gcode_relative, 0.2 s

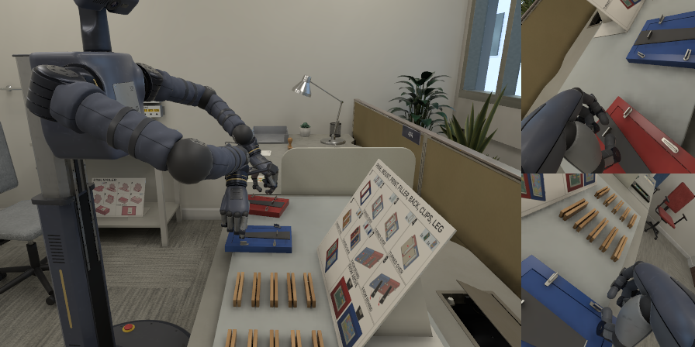R 440 -72 78, 0 0 -100, 13 -99 0, 6, tips 17 32 106, 18 62 108, 6 43 74, -10 41 66, -21 39 60. L 470 229 95, 0 0 -100, -86 51 0, 6, tips 18 -31 107, 18 -62 108, 7 -43 74, -10 -40 66, -22 -39 60. Base. Camera 600 -990 541, -11 95 -29, 99 11 -1

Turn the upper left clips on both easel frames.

T1 G91 G1 X0.0 Y0.0 Z0.0 A0.0 B0.0 C0.0 S5.8
T2 G91 G1 X8.7 Y3.8 Z-2.1 A-0.1 B0.2 C8.1 S6.0
